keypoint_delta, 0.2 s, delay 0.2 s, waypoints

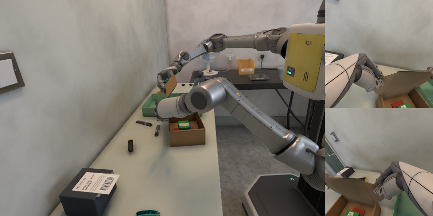R -5 294 990, 1 64 -77, -100 0 -1, 0, tips 17 42 135, 25 57 135, 7 57 136, -12 56 132. L -5 295 679, 0 61 79, 100 0 0, 0, tips 17 -42 134, 25 -56 136, 7 -58 135, -11 -57 132. Base. Camera 1257, -3 38 93, 100 9 0

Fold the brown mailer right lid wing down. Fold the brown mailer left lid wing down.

R514500498480500498480500502t501512496i499495498m500495498r500497499 L516500501484500501476500495t502488496i498508497m500501500r500501500 B500500500
